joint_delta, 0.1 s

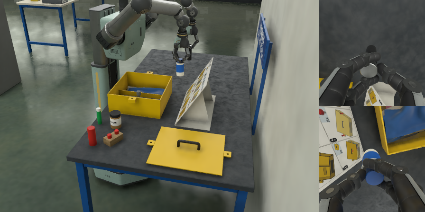R joints 134 16 -114 107 -67 38 -1, 465 -42 244, -1 -1 -100, -100 -1 1, 25, tips 0 -18 144, 23 -6 141, 0 25 147, -23 13 146. L joints 144 48 -125 125 -76 32 -4, 429 255 237, 1 -1 -100, 96 27 1, 24, tips 0 17 144, 23 6 142, 0 -25 147, -23 8 142. Torso joints 667. Base. Camera 1044 -1709 912, -34 80 -49, 92 40 1

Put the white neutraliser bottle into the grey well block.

R501498502500500501502485t500519492i500500500m500480494r500490497 L502503499501499500499485t500488495i500500500m500521492r500500500 B489475440
